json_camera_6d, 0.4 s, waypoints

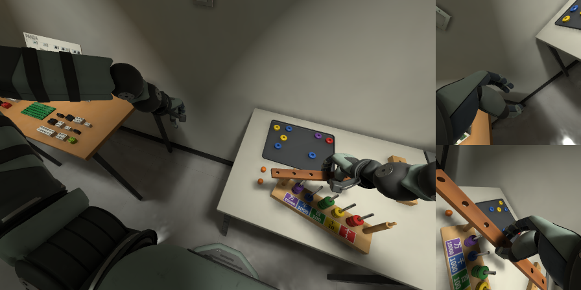R 327 88 525, 0 58 82, 9 -81 57, 23, tips 13 20 104, 20 55 105, 5 56 105, -9 36 47. L -137 -87 618, 0 57 82, -22 80 -56, 38, tips 13 -14 104, 20 -64 106, 5 -65 105, -8 -34 55. Base. Head 21 54. Camera 692, 0 -58 -81
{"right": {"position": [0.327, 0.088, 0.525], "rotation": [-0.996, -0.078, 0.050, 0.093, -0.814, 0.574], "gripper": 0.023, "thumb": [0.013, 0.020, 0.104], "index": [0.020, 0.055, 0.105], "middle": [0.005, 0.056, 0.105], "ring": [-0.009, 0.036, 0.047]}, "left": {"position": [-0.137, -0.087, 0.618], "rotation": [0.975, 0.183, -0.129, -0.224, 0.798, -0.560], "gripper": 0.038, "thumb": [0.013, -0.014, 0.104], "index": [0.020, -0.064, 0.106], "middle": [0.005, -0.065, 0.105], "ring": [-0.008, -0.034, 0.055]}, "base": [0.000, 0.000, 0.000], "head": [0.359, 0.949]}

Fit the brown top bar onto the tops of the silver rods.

{"right": {"position": [0.368, 0.116, 0.514], "rotation": [-0.856, -0.421, 0.300, 0.517, -0.701, 0.491], "gripper": 0.008, "thumb": [0.015, 0.038, 0.099], "index": [0.019, 0.046, 0.103], "middle": [0.004, 0.049, 0.102], "ring": [-0.009, 0.036, 0.047]}, "left": {"position": [-0.137, -0.087, 0.618], "rotation": [0.975, 0.183, -0.129, -0.224, 0.798, -0.560], "gripper": 0.038, "thumb": [0.013, -0.014, 0.104], "index": [0.020, -0.064, 0.106], "middle": [0.005, -0.065, 0.105], "ring": [-0.008, -0.033, 0.055]}, "base": [0.000, 0.000, -0.001], "head": [0.357, 0.948]}
